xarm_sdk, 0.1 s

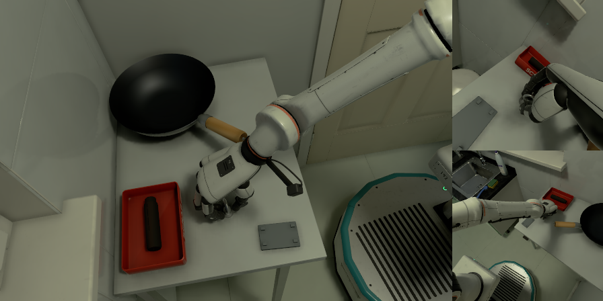R 695 -166 823, 0 0 -100, 100 -8 0, 20, tips 22 47 175, 33 87 177, 9 88 176, -14 57 93, -30 55 83. Base. Camera 753 179 1611, -12 -53 -84, -94 33 -8
arm.set_servo_cartesian([694.6, -166.5, 823.3, -179.8, 0.2, 85.6])
arm.set_gripper_position(123)
arm.move_thumb(22.1, 46.8, 174.8)
arm.move_index(32.7, 87.3, 176.7)
arm.move_middle(8.8, 88.3, 176.3)
arm.move_ring(-13.7, 57.3, 92.5)
arm.move_little(-30.1, 55.4, 83.5)
base.move(0.0, 0.0, 0.0)

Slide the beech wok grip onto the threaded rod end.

arm.set_servo_cartesian([694.8, -166.0, 816.2, -179.9, 0.2, 85.6])
arm.set_gripper_position(109)
arm.move_thumb(22.5, 53.0, 173.6)
arm.move_index(32.8, 84.1, 176.5)
arm.move_middle(8.8, 86.1, 176.1)
arm.move_ring(-14.3, 57.3, 92.0)
arm.move_little(-30.1, 55.8, 83.2)
